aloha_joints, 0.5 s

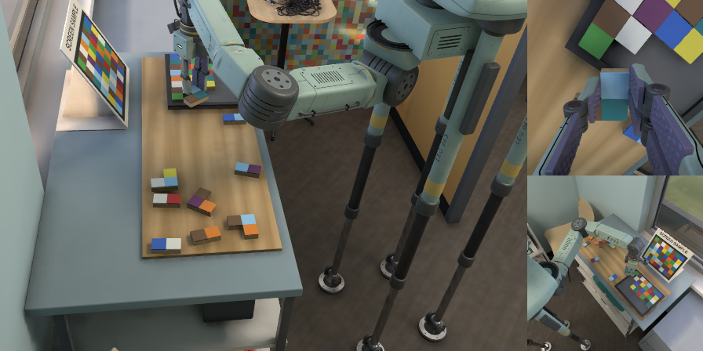R joints -24 100 78 110 77 98 -23, 609 -243 80, 0 0 -100, -91 -41 0, 27. Torso joints 583. Base. Camera 943 936 879, -32 -68 -66, -93 35 9
[-0.415, 1.739, 1.359, 1.923, 1.340, 1.711, -0.396, 0.22, 0.583, 0.000, 0.000, 0.000]

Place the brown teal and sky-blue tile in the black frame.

[-0.311, 1.703, 1.359, 1.936, 1.373, 1.722, 0.092, 0.14, 0.583, 0.000, 0.000, 0.000]
